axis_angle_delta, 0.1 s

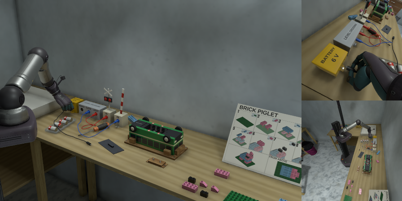R 405 532 30, 17 31 -94, 55 -82 -18, 1, tips 19 35 106, 18 57 108, 7 45 62, -10 43 56, -22 42 51. Base. Camera 28 -1599 943, 38 85 -37, 91 -41 0

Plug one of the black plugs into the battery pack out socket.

position: 0.9 0.7 0.1; rotation: -0.12 0.12 0.99 0.5; gripper: 0.0; thumb: 0.2 2.1 -1.5; index: 0.5 -2.1 -1.5; middle: 0.0 0.0 0.0; ring: 0.0 0.0 0.0; little: 0.0 0.0 0.0
base: 0.0 0.0 0.0
